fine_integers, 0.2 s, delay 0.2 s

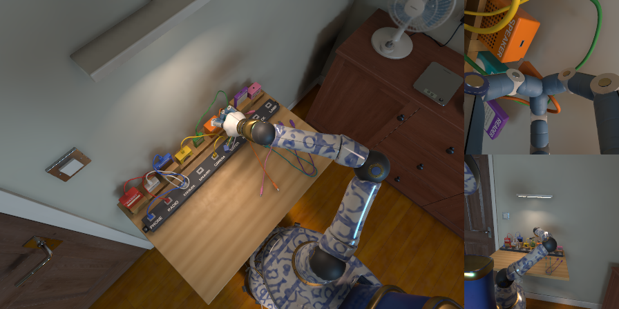R 659 -120 153, 79 -1 -61, 61 -3 79, 0, tips 0 -7 131, 6 4 134, -10 2 134. Base. Camera 271 229 1052, 26 -29 -92, -73 -68 0
65877,-12023,15317,17024,16449,8353,35,0,-728,13086,629,351,13353,-984,200,13400,0,0,0

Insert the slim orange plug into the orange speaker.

69233,-11635,14403,16666,16273,8559,1546,0,836,11830,-1880,-1124,10701,1564,-893,10753,-1,9,0
